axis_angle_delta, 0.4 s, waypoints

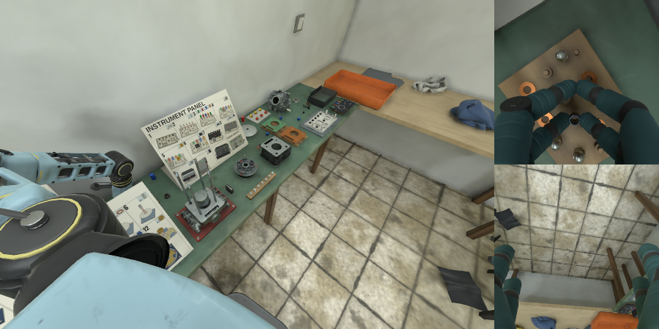R 419 -340 1137, 34 0 -94, 0 100 0, 112, tips 19 -66 131, 19 66 131, -19 66 131, -19 -66 131. L 182 631 820, -22 20 -96, 67 74 0, 0, tips 19 6 131, 19 -7 131, -19 -13 131, -19 10 131. Base. Head 31 49. Camera 119 42 1463, 56 34 -75, 52 -85 0

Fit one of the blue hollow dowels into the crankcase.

right position: 0.0 0.0 0.0; rotation: 0.99 -0.15 -0.01 0.1; thumb: 0.0 0.0 0.0; index: 0.0 0.0 0.0; middle: 0.0 0.0 0.0; ring: 0.0 0.0 0.0
left position: 5.3 -5.3 12.8; rotation: 0.01 -0.06 -1.00 5.8; thumb: 0.0 -0.3 -0.1; index: 0.0 0.5 -0.2; middle: 0.0 0.6 -0.2; ring: 0.0 -0.6 -0.2
base: 0.0 0.0 0.0
